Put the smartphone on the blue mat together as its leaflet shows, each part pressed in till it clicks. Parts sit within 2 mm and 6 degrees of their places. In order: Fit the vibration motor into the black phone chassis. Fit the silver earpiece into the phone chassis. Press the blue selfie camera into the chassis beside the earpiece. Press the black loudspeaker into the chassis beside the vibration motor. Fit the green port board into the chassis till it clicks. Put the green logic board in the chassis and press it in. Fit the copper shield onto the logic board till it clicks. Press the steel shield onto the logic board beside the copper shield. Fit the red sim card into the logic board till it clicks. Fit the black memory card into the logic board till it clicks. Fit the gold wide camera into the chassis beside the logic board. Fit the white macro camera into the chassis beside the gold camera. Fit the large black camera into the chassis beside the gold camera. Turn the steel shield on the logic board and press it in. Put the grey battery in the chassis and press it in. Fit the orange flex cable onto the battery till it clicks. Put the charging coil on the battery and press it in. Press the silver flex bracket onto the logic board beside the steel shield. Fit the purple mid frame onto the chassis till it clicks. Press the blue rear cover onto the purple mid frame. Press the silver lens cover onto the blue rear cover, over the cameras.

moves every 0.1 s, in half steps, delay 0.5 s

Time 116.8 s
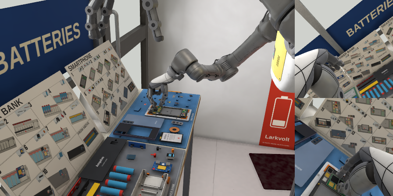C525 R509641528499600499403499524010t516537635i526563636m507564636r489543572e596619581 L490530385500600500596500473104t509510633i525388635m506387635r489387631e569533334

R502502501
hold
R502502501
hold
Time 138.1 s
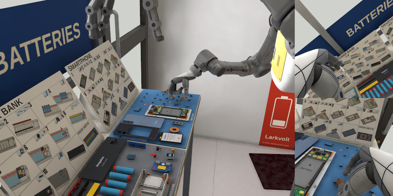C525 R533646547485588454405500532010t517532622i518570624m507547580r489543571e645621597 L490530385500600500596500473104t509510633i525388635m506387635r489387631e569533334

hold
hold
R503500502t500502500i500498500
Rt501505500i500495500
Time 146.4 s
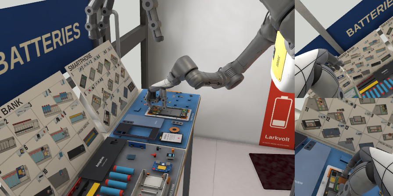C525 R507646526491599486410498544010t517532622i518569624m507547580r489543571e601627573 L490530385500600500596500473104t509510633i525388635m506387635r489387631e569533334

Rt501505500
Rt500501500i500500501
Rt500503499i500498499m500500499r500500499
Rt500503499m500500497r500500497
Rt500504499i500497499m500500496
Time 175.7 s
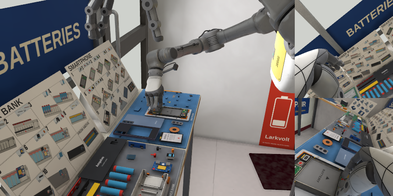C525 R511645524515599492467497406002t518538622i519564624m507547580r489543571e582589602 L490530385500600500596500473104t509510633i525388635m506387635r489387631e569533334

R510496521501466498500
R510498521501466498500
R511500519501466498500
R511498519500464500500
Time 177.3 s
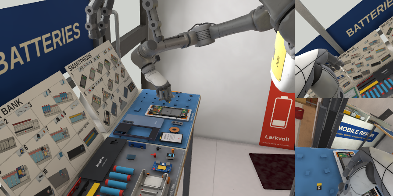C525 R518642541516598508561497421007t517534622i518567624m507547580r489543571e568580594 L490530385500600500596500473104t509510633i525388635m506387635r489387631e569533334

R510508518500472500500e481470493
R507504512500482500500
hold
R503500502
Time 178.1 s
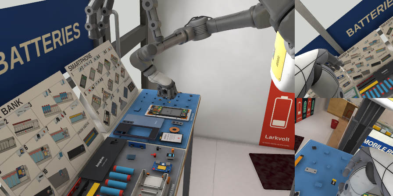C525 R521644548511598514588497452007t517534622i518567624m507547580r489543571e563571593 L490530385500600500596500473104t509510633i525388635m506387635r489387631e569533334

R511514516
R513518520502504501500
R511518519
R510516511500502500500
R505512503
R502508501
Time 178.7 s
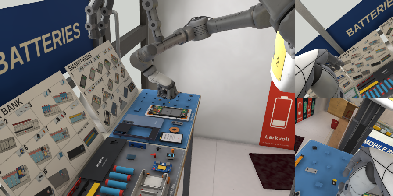C525 R522645549511598514588497452007t517534622i518567624m507547580r489543571e563572593 L490530385500600500596500473104t509510633i525388635m506387635r489387631e569533334

R502506501
R502504501
hold
Rt500501500i500499500
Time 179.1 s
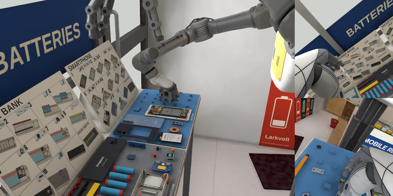C525 R524649552511598514587497450007t517534622i518567624m507547580r489543571e565574595 L490530385500600500596500473104t509510633i525388635m506387635r489387631e569533334

Rt501504500i501495500
hold
Rt500500501i500499500
Rt500502500i500497499m500500498r500500498
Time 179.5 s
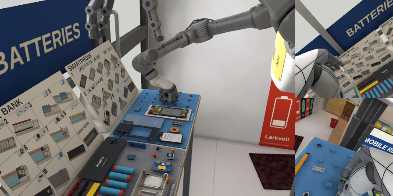C525 R523650552511598514587497450007t517534622i518567623m507547580r489543571e565574594 L490530385500600500596500473104t509510633i525388635m506387635r489387631e569533334

Rt500502499i500497499m500500497r500500497
Rm500500496r500500497
Rm500500497r500500497
Rm500500497r500501497
R503500502m500500497
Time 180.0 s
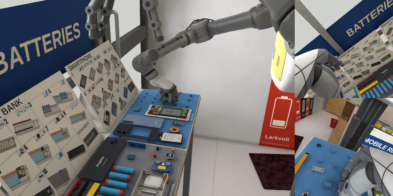C525 R524650552511598514587497450002t518537622i519565624m507547580r489543571e565575594 L490530385500600500596500473104t509510633i525388635m506387635r489387631e569533334

R503498502
R503496502
R503494502
R502492501t500502500
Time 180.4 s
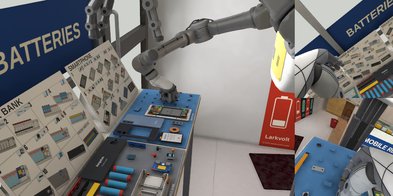C525 R523650552511598514587497450001t518538621i519563623m507547576r489544567e565575594 L490530385500600500596500473104t509510633i525388635m506387635r489387631e569533334

R502490501
R502488501
R503488502i500498499
R504492500
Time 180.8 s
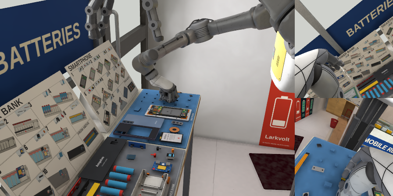C525 R523650552511598514587497450001t518538621i519563623m507547574r489544566e565575594 L490530385500600500596500473104t509510633i525388635m506387635r489387631e569533334

hold
hold
hold
R498490496500510500500
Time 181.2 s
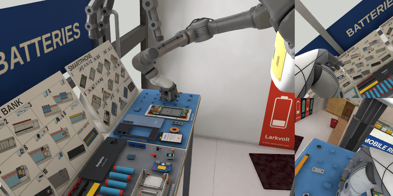C525 R523648552511598514587497450001t518538622i519563623m507547574r489544566e565574595 L490530385500600500596500473104t509510633i525388635m506387635r489387631e569533334

R497480491500520500500
R494480484500528500500
R492486483500532500500
R492492483500536500500
R491496480499536502500e506500506
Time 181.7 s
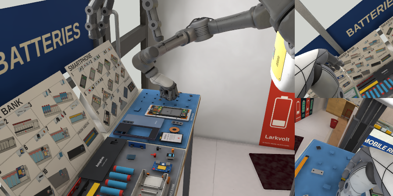C525 R524647552511598514587497450001t518538622i519563623m507547574r489544566e565573595 L490530385500600500596500473104t509510633i525388635m506387635r489387631e569533334

R491498480499536502500e507500507
R491498480499536502500e507502507
R493498481499536502500
R493498481499536502500
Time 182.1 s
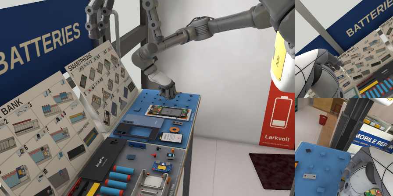C525 R522644548515598512574497432001t518538622i519563623m507547574r489544566e566573596 L490530385500600500596500473104t509510633i525388635m506387635r489387631e569533334

R493498481497536501500
R493500481497536501500
R491498480499536502500
R491498480500536500500
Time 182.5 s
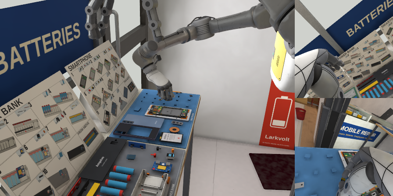C525 R519644544517598508553498415001t518538622i519563623m507547574r489544566e568573599 L490530385500600500596500473104t509510633i525388635m506387635r489387631e569533334

R493498481500536500500
R493500481499536502500e515500514
R493498481499536502500
R493498481499536502500
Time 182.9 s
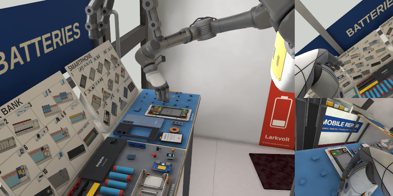C525 R518644540518598503532497405001t518538622i519563623m507547574r489544566e571574601 L490530385500600500596500473104t509510633i525388635m506387635r489387631e569533334

R493500481499536502500
R493502481499536502500
R495504482499536502500
R495506482501532503500
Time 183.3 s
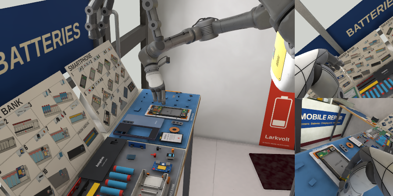C525 R515644535519598499506498400001t518538622i519563623m507547574r489544566e574575603 L490530385500600500596500473104t509510633i525388635m506387635r489387631e569533334

R498506489501520503500
R500508496499508502500
R504510500
R503508502
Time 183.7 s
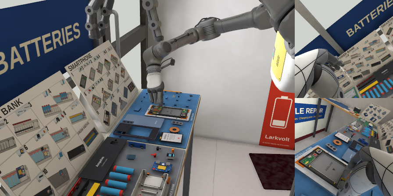C525 R513644531518598494480498402001t518538622i519563623m507547574r489544566e577575606 L490530385500600500596500473104t509510633i525388635m506387635r489387631e569533334

R502504501
hold
Rt499500500i500500501m500500501
Rt500499500i500501500r500500501
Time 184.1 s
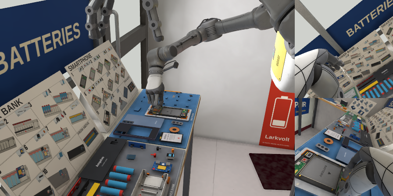C525 R512645528516598491465498407001t518538622i519563623m507547574r489544566e579576607 L490530385500600500596500473104t509510633i525388635m506387635r489387631e569533334

R503498502t500498500i500502500
Rt500497500i500502500
Rt499496500i499503500m500500501r500500501
Rt499496500i499504500m500500502r500499503
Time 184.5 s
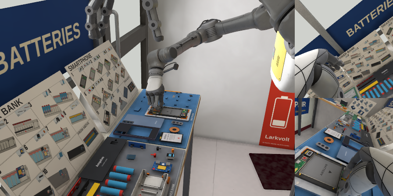C525 R512647528516598491465497407000t518539622i519563623m507547574r489544566e579577607 L490530385500600500596500473104t509510633i525388635m506387635r489387631e569533334

Ri499503500m500499503r500499503
Rm500500502r500499503
R502496501m500500502r500500502
R502492501m500500502
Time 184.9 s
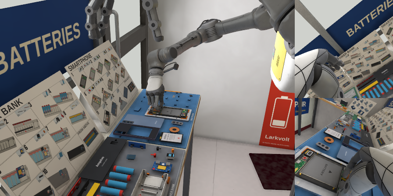C525 R512647528515598491465497406002t518537622i519564623m507547574r489544567e579577607 L490530385500600500596500473104t509510633i525388635m506387635r489387631e569533334

R503490499m500500502
R502486501m500501502
R494480506
R485478509
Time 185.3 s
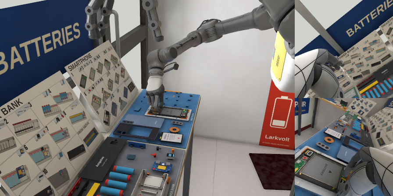C525 R512647528515598491465497406007t517533622i518568623m507546577r489543570e579577607 L490530385500600500596500473104t509510633i525388635m506387635r489387631e569533334

R483484508
R485490505
R492494505
hold
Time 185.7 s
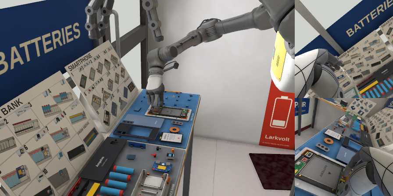C525 R512645528515598491465497406008t517533622i518568623m507546579r489544571e579576607 L490530385500600500596500473104t509510633i525388635m506387635r489387631e569533334

hold
hold
R502500501
R504500500500502500500
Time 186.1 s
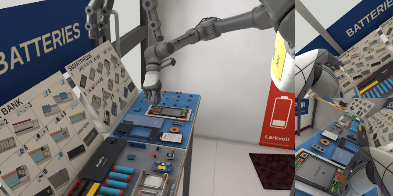C525 R508642529516598491465497406008t517533622i518568623m507547580r489544571e577575606 L490530385500600500596500473104t509510633i525388635m506387635r489387631e569533334

R513504499500510500500
R521510497500516500500e516500513
R523514494500516500500
R520514494500514500500
R511512498
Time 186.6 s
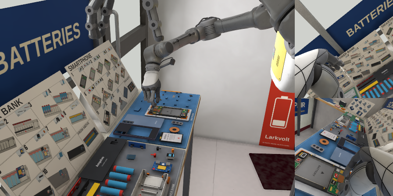C525 R508642529515598491465497406008t517533622i518568623m507547580r489544571e577575606 L490530385500600500596500473104t509510633i525388635m506387635r489387631e569533334

R504510500
R503508499
R504506500
R503502502
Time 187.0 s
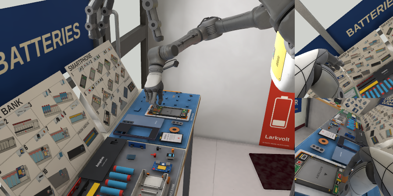C525 R511644529515598490456498410008t517533622i518568623m507547580r489544571e580575608 L490530385500600500596500473104t509510633i525388635m506387635r489387631e569533334

hold
hold
Rt500501500
Rt501504501i501496501
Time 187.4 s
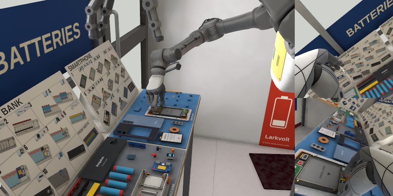C525 R512647528515598490453498412008t517533622i518568623m507547580r489544571e582577609 L490530385500600500596500473104t509510633i525388635m506387635r489387631e569533334

hold
Rt501504500i501496500
Ri500498499
Rt500504499i500497499m500500498r500500498
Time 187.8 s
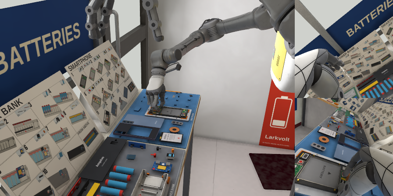C525 R512647528515598490453498412008t517533622i518568623m507547580r489544571e582577609 L490530385500600500596500473104t509510633i525388635m506387635r489387631e569533334

Rm500500497r500500497
Rm500500496r500500497
Rm500500497r500500497
Rt500502499i500496499m500500497r500501498
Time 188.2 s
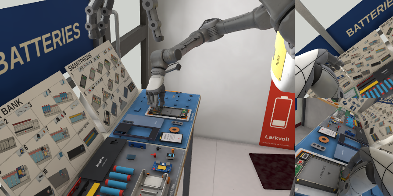C525 R512647528515598490453498412003t517537623i519564624m507547580r489544571e582577609 L490530385500600500596500473104t509510633i525388635m506387635r489387631e569533334

Rt500502499r500501498
R502498501499490502500
R502498501499482502500
R502500501500486500500
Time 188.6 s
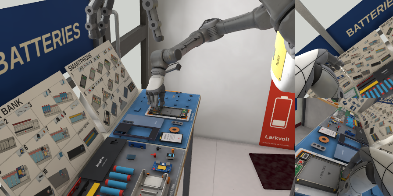C525 R512647528515598490453498412000t518539622i519564624m507547577r489544568e582577609 L490530385500600500596500473104t509510633i525388635m506387635r489387631e569533334

hold
R503498502500498500500
hold
hold
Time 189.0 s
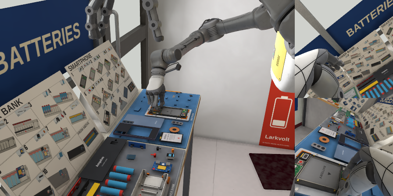C525 R512647528515598490456497410000t518540622i519563624m507547574r489545566e581577608 L490530385500600500596500473104t509510633i525388635m506387635r489387631e569533334

Ri501498499
Rt500501500i500499500
Rt500499500i500501500
hold
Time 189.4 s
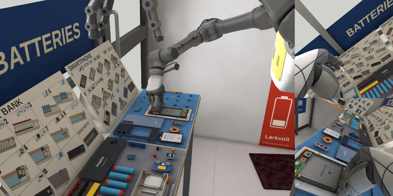C525 R512647528515598491462497408000t518540622i519563624m507547574r489545566e580577607 L490530385500600500596500473104t509510633i525388635m506387635r489387631e569533334

Rt500498500i500501500
Ri500502500
Rt499496500i499504500
Rt499496500i499506500
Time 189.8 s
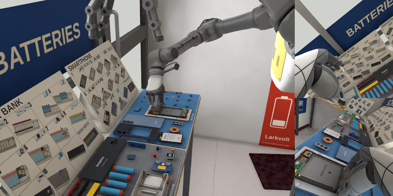C525 R512647528515598491462497408000t518540622i519563624m507547574r489545566e580577607 L490530385500600500596500473104t509510633i525388635m506387635r489387631e569533334

Ri499506500
hold
Ri499503500
R502498501
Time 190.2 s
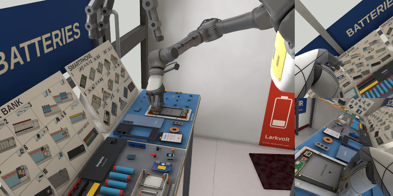C525 R512647528515598491462497408002t518538622i519564624m507547574r489545566e580577607 L490530385500600500596500473104t509510633i525388635m506387635r489387631e569533334

R502494501
R502490501i500500501
R502486501i500498500m500500502r500499502
R492482505t500499500i500497500m500500504r500499504
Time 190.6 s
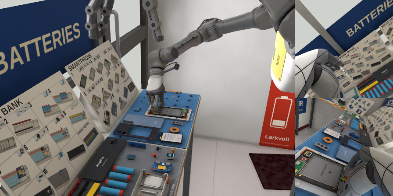C525 R512647528515598491462497408008t517534622i518570624m507547574r489545566e580577607 L490530385500600500596500473104t509510633i525388635m506387635r489387631e569533334

R485478509m500500505r500499504
R482482510r500500503
R486490507i500499500r500500502
hold
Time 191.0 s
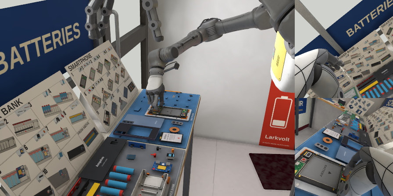C525 R512646528515598491462497408009t517534622i518572624m507547574r489545566e580576608 L490530385500600500596500473104t509510633i525388635m506387635r489387631e569533334

Rm499500501
hold
R502498501
R503498502t500501500i500498500
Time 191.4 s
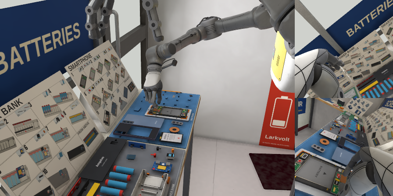C525 R509642529515598491462497408009t517533622i518569624m507547579r489543570e578574607 L490530385500600500596500473104t509510633i525388635m506387635r489387631e569533334

R511502498t501504500i501494500
R518508495
R522512492t501504500i501494499
R520514494t500501500i500499499
R514514497t500503499i500496498m500500499r500500499
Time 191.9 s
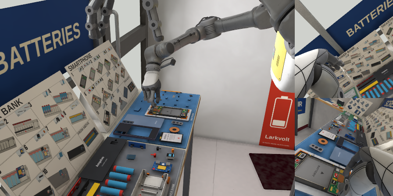C525 R508642530515598491462497408008t517533622i518569624m506547580r489543571e578574607 L490530385500600500596500473104t509510633i525388635m506387635r489387631e569533334

R507510500t500501500i500499500m500500501r500500501
R504508500i499500500m500500501
R503508502t500502500i500499500m500500499r500500499
R502508501i500498499m500500497r500500497
